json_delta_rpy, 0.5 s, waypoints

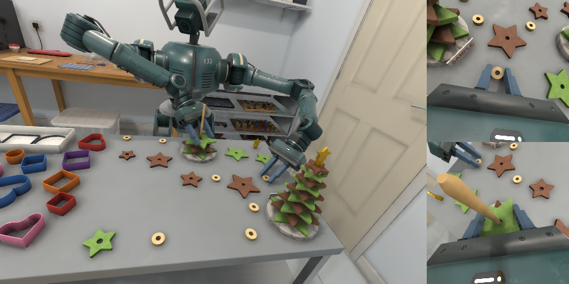R 434 29 871, 51 49 -70, 69 -72 0, 63. L 570 230 816, 30 -65 -70, -91 -41 -1, 27. Base. Camera 1021 -86 1205, -84 22 -50, 17 98 15

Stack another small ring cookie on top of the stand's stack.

{"right": {"position": {"x": 0.0, "y": 0.0, "z": -7.0}, "rotation": {"roll": 0.0, "pitch": -0.1, "yaw": 0.0}, "grip": 0.71}, "left": {"position": {"x": -0.3, "y": 0.1, "z": 0.0}, "rotation": {"roll": -0.1, "pitch": 0.3, "yaw": -0.3}, "grip": 0.21}}
